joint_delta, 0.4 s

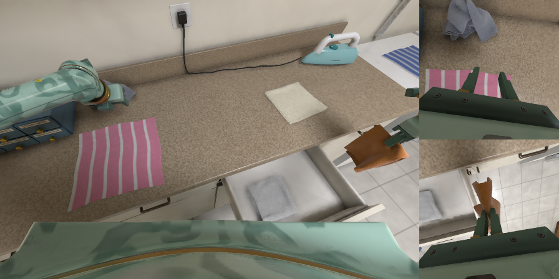R joints 45 83 -56 87 106 -88 11, 380 -583 1006, 4 -9 -100, 33 -94 9, 7. L joints 65 58 -75 105 70 -81 85, 533 329 1019, 50 9 -86, 17 -98 0, 43. Torso joints 438. Base. Head 0 58. Camera 105 0 1461, 53 0 -85, 0 -100 0

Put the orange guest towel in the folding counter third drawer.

R451450480429410609451497 B500500500
